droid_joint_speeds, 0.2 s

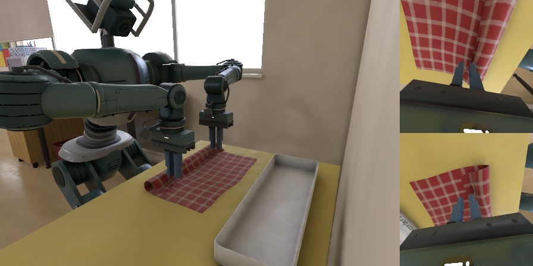R joints 91 37 -96 118 -92 85 -8, 374 -109 44, -1 -1 -100, -100 1 1, 14. L joints 91 42 -97 121 87 -84 -12, 372 133 45, 1 0 -100, -100 2 -1, 14. Torso joints 264. Base. Camera 755 -567 340, -52 80 -30, 84 54 -2

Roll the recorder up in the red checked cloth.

[0.04, -0.03, -0.03, -0.21, 0.04, -0.03, -0.18, 0.87, 0.00, -0.07, 0.02, -0.23, 0.03, 0.00, -0.16, 0.87, -0.003, 0.000, 0.000, 0.00]
